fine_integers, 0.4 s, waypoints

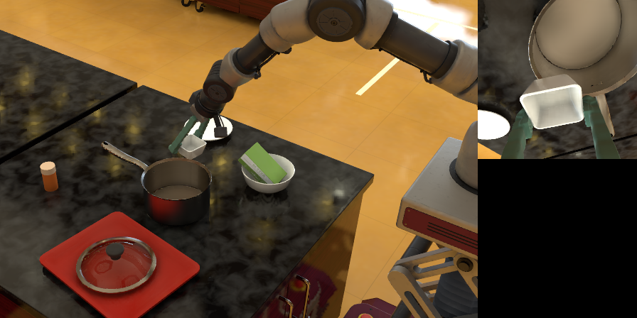R 734 161 156, 49 -9 -87, 18 98 0, 64. Camera -87 1182 1023, 44 -69 -57, -83 -56 3
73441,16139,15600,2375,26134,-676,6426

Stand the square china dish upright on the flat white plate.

79760,3388,13088,1988,26061,-614,4967
